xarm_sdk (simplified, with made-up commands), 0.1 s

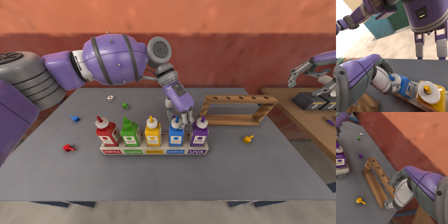R 489 -442 287, 0 -1 -100, 87 49 -1, 46, tips 15 16 124, 24 77 125, 6 77 125, -10 40 66. L 436 -33 182, 0 0 -100, 71 71 0, 28, tips 22 -25 124, 23 -70 126, 5 -67 125, -10 -43 55. Base. Head 0 45. Camera 177 0 488, 71 0 -71, 0 -100 0
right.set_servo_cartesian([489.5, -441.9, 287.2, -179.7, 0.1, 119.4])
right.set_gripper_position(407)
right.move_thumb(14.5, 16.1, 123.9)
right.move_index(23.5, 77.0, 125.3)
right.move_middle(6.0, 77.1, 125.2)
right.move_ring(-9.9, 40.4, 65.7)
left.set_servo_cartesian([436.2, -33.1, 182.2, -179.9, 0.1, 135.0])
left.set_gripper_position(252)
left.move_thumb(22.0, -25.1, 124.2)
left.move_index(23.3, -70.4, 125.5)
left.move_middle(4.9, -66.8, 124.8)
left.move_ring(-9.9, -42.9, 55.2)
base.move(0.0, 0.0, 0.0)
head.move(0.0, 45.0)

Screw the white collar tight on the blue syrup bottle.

right.set_servo_cartesian([488.8, -441.6, 287.9, -179.7, 0.1, 119.4])
right.set_gripper_position(406)
right.move_thumb(14.1, 15.8, 123.9)
right.move_ring(-9.9, 40.2, 65.5)
left.set_servo_cartesian([433.9, -32.8, 182.3, -180.6, 0.0, 107.2])
left.set_gripper_position(106)
left.move_thumb(13.4, -51.5, 115.2)
left.move_index(22.2, -54.3, 121.0)
left.move_middle(5.9, -57.1, 121.3)
left.move_ring(-9.8, -42.7, 55.6)
base.move(-0.2, 0.2, 0.0)
